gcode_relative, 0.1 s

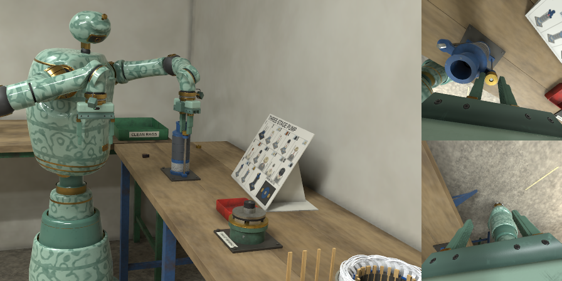R 293 -431 1067, 0 -1 -100, -86 -50 0, 86. L 496 -30 1047, 0 0 -100, 80 -60 0, 30. Base. Camera 926 -1899 1412, -17 96 -20, 98 18 5

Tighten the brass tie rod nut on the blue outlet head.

T2 G91 G1 X0.0 Y0.0 Z0.0 A0.0 B0.0 C11.9 S29.5
